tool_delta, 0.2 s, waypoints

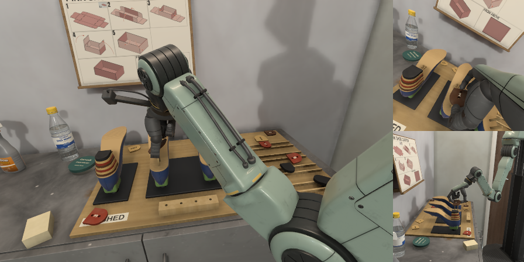R -125 267 454, -16 99 -1, -10 -1 100, 29, tips 22 24 130, 22 90 132, 8 54 76, -14 52 68. Base. Camera 423, -2 43 90, 100 5 0

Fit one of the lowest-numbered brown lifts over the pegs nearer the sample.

R500497503502499500485t500508499i501491497m500500500r500500500 B500500500
